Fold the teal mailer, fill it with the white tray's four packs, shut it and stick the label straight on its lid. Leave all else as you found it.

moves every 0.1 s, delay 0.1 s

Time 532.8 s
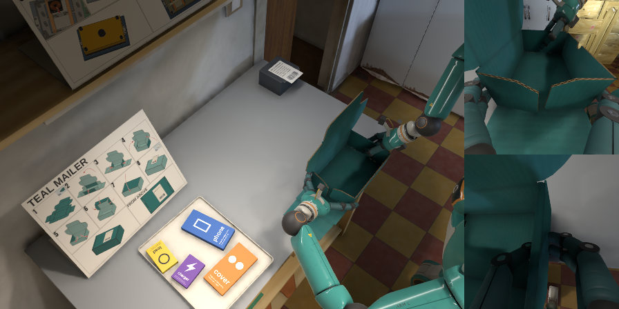C553 R611786467444580521555518581005t500495643i512516645m488516645e678681488 L576784427562535571575501434126t500590635i512412637m488414639e571764318

hold
Lt500501499
Lt500499500
L496497495t500499501
L482487479
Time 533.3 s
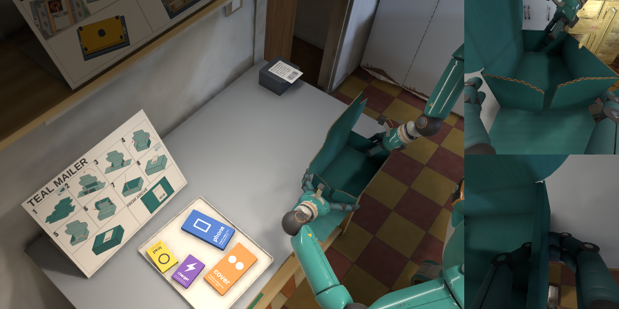C553 R611786467444580521555518581004t500495643i512516645m488516645e678681488 L576784427562535571575501434126t500595632i512407635m488407634e571764318

L475479467499499498500t500496503i500504502m500505503
L487478468497497494500t500495504
L503481476495495491500t500495504i500504503m500505504
L511483483494494489500t500496503i500504503m500504503
L515484490494493489500t500491506i500509507m500509506
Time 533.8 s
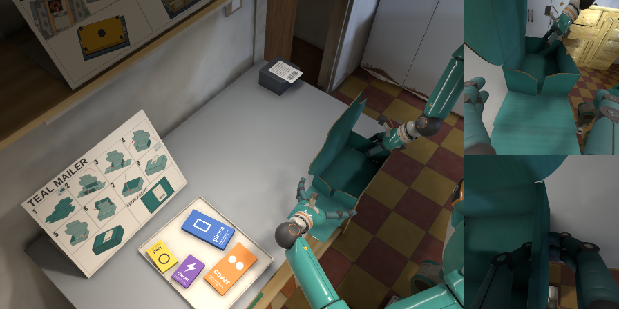C553 R611786467444580521555518582004t500495643i512516645m488516645e678681488 L570775413561533572578492438126t500590636i512411636m488411637e570759306

L519486501494493488500t500495503i500505503m500505503
L521487511494492486500t500491506i500509506m500509506
L523487518493491486500t500498501i500503502m500501501
L525487521493491486500t500501500i500500501m500499500
R500499500 L525487523493492485500t500495503i500506503m500506503
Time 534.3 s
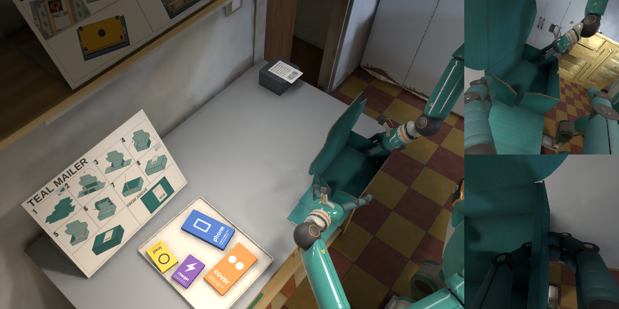C553 R611786467444580521555518582004t500495643i512516645m488516645e678681488 L580767416557529577581466453126t500581642i512419643m488420643e571757300

L525488523493492485500t500490504i500512504m500512504e491493510
L523488525493491485500t500488504i500514503e489490513
L520490527492491485500t500491502i500511502m500509503e489491518
L516492530492491485500m500507500
L513494532493491486500i500509500m500511500
